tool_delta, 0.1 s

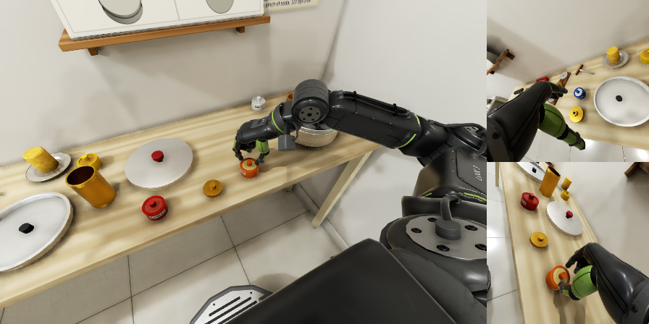R 16 397 356, -4 100 2, -94 -4 34, 19, tips 15 23 124, 15 71 125, 6 44 75, -10 40 66, -21 39 59. L -540 255 63, -2 100 2, 80 3 -60, 96, tips 15 12 123, 21 -106 124, 4 -106 125, -13 -107 122, -28 -104 102. Base. Camera 451, 0 75 66, 100 0 0

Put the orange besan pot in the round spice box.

R499500504500500500501t500500500i500500500m500500500r500500500l500500500 L500500500500500500500 B500500500
